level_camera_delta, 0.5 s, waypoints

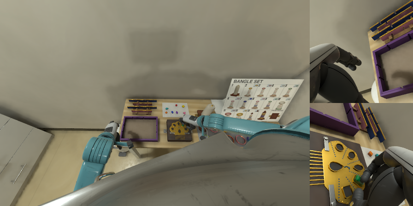R 197 636 264, -1 100 1, -72 -2 69, 6, tips 17 31 106, 18 60 105, 7 43 74. L -188 532 167, 0 100 0, 33 0 -94, 96, tips 15 12 123, 21 -106 124, 4 -106 125. Base. Camera 1482, 0 82 57, 100 0 0

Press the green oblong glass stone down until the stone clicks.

R502493495498500498504t500500500i498508507m500500500 L500500501t500500500 B500500500
